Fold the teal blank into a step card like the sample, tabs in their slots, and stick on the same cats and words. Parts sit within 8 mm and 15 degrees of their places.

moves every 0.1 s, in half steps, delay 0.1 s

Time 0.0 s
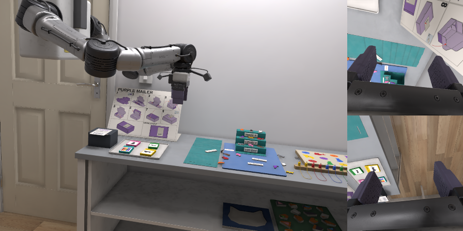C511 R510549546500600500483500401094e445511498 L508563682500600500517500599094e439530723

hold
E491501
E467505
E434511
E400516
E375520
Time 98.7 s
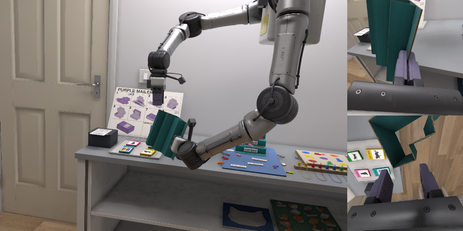C511 R489558574505600496486497401045e518468638 L513588547477500597590538521001e581536478

R530500443498582488460e500516470 L496510452482492571500
R530500443496582489500e502512478 L496510452480492572500
R529502441494580489500e502514478 L498510451480494572500
R527500442492578490500e501512481 L496510452481494570500
R522500449492568493500e502510487 L497510456481494565500
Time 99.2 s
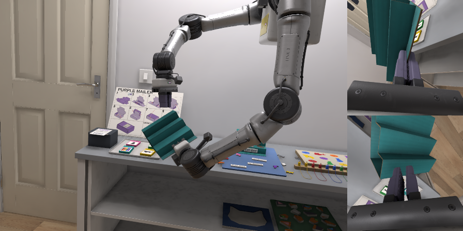C511 R497558558509599487423499436003e518471631 L512591534471500596547587514001e585537478

R518500463493552495500e501508490 L497508461480494559500
R510500481496530497500 L499506464483494553500
L498506471486496542500
R500500500 L499504485493498524500
L500500496498498508500
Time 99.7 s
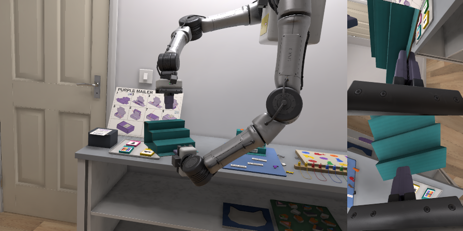C511 R500558552507598481407499464000e518473629 L511593524467500594501600501001e586537478

L500500500
hold
B500500499
B499500493
B497500480
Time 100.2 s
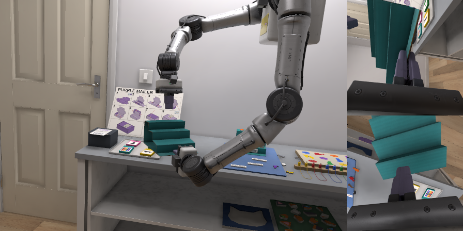C511 R500558552507598480407499465000e519473629 L511593525467500594500600500001e586537479

B495500465
B494500452
B492500441
B491499432
B490498427
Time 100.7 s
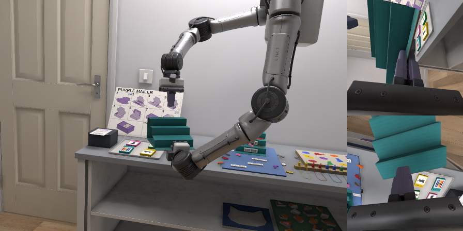C511 R503558569504598480402499480000e531473640 L509593540482500598500600500001e577537482

B489498425
B489498426
B491497430
B492497437
R499500502 B493498447
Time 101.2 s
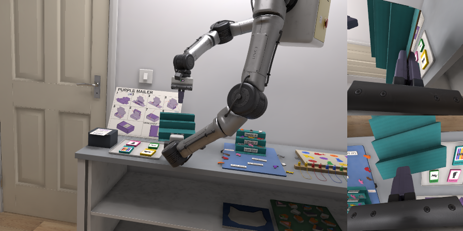C511 R515558600498598480400499508000e565473661 L513593570511500599500600500001e560537496

B495498459
B497498472
B499499487
hold
hold
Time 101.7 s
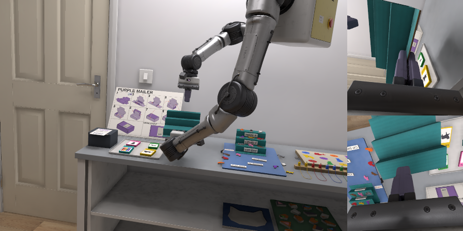C511 R520558608496598480402499517000e575473665 L515593579520500598500600500001e556537501

hold
hold
hold
R500506500 L500506500
R500518500e500518500 L500518500e500518500
R500534500e500534500 L500532500e502536497
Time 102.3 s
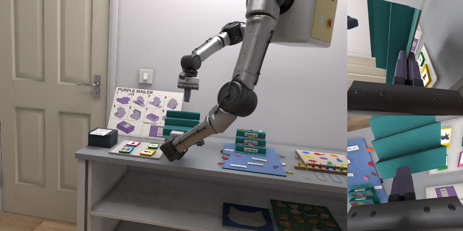C511 R520558608496598480401499517000e575473665 L515593579520500598500600500001e556537502

R501546498e500546500 L500544500e500546500
R500552500e501550498 L500554500e495544509
R500552500e501550498 L499552502e497544510
R500546500e500544500 L500546500e499544502
R501544498e500544500 L500542500e500544500
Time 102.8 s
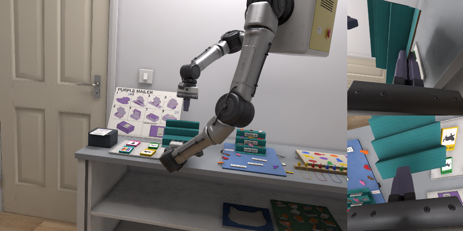C511 R520570608496598480402499517000e575485664 L515605579520500598500600500001e555548503

R500540500e500542500 L500542500e501542498
R500542500e500542500 L500542500e500542500
R500540500e500540500 L500540500e501542498
R501542498e500542500 L498540499e501542498
R500538500e501540503 L500538500e502542497
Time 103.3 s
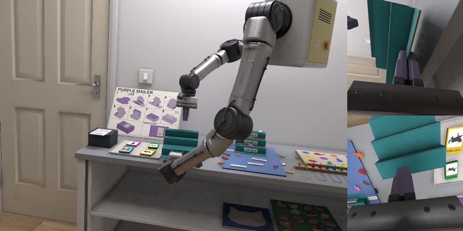C511 R520583608496598480401499517000e575498664 L515618579520500598500600500001e555561503

R499528502e500532504 L500530500e504540489
R500514500 L500516500e504526489
R500504500
hold
hold
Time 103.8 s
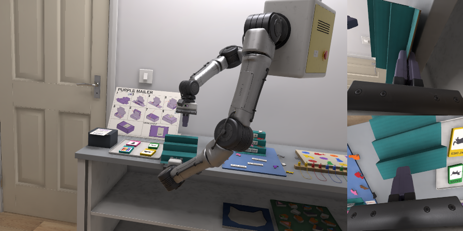C511 R520587608496598480401499517000e575502665 L515623579520500598500600500001e556567501

hold
R497512485 L502504501
R494524466 L502508501
R492536447 L500512500
R491542439 L500512500
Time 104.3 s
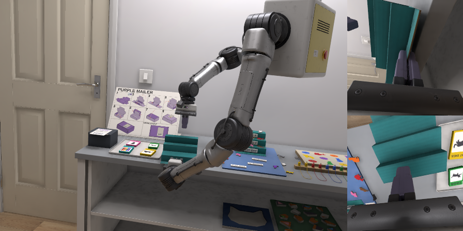C511 R519590605496598480401500517000e574505662 L515624579520500598500600500001e556567502

R490546438 L501512503
R491550444 L502510501
R494554459e494538448
R498552480e500534461 L500502500
R499540495500500500500e507532476
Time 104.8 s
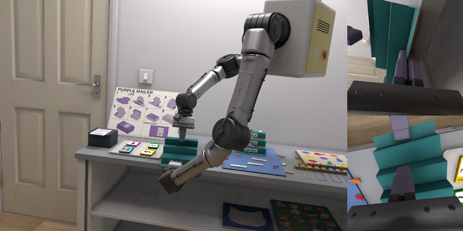C511 R517602591496598480401500517000e571515647 L515626579520500598500600500001e555567504

R499528502e510528487
R500518500e508522493
R499512497e507518495
R498510496
R498512492
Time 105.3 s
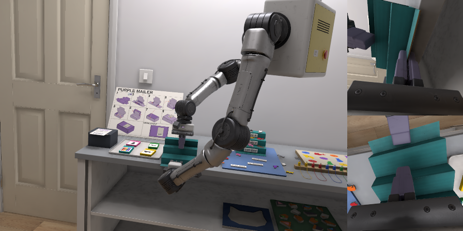C511 R517609590497598480401500517000e573522643 L515626579520500598500600500001e555567505

R499512490
R498514487
hold
R500510488
L503498502500502500500
